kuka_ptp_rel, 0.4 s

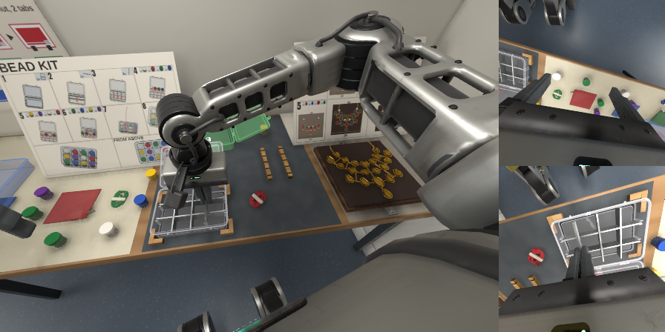R joints 94 21 -102 111 -91 78 -75, 358 -28 63, 1 0 -100, 27 96 0, 2. L joints 125 70 -116 123 -76 90 -140, 350 283 172, 0 0 -100, 20 98 0, 110. Torso joints 309. Base. Head -23 49. Camera 112 -31 429, 61 -26 -75, -39 -92 0

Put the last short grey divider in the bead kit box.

R: PTP_REL {A1 -0.83, A2 -0.21, A3 -0.49, A4 -0.74, A5 -0.20, A6 -0.23, A7 -0.52}
R: GRIP(0.0)
